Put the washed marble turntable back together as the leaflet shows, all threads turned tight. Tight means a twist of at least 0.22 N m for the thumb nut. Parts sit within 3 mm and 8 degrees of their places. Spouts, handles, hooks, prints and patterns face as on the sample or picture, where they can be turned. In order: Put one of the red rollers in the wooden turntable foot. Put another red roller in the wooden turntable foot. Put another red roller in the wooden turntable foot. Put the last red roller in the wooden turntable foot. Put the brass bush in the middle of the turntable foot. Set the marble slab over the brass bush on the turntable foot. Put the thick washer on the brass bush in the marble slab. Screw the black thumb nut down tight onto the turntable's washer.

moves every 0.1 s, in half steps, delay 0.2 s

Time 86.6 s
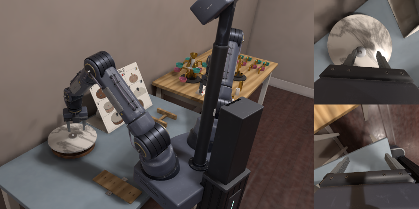C530 R593706641500600500559500419110e596595583 L415716551495599515595500531062e456604499

L565504534496462498500
L564504532496462498500
L565504534496460498500
L565506534498460497500
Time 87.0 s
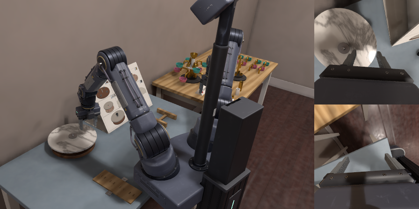C530 R593706641500600500559500419110e596595583 L429716558493599511583500556062e466602509

L565506534498462497500
L567506533498462497500
L564504532498462497500
L565504534498462497500
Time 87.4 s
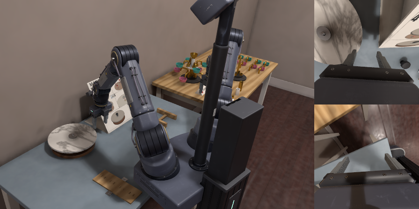C530 R593706641500600500559500419110e596595583 L442718566492599506564500577062e478602518

L563504533500462496500
L567504533499462494500e556516533
L565504534499462494500e555518531
L566504536500462496500
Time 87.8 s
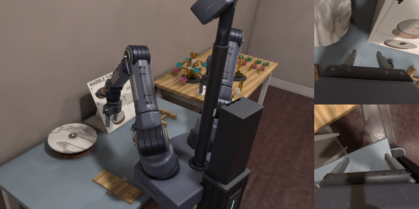C530 R593706641500600500559500419110e596595583 L456719574493600503540500592062e489604525

L565506534500462496500
L567506533500462496500
L565506534500462496500
L559508531501466497500
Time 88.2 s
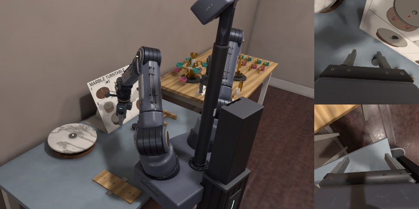C530 R593706641500600500559500419110e596595583 L469720581496600501516500599062e501608531

L550514527501470497500
L535520517501480497500
L522524510501486497500
L512522505
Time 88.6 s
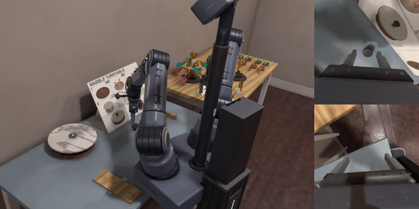C530 R593706641500600500559500419110e596595583 L483722589499600500487500599062e510612535

L504516500
L501508497
hold
hold
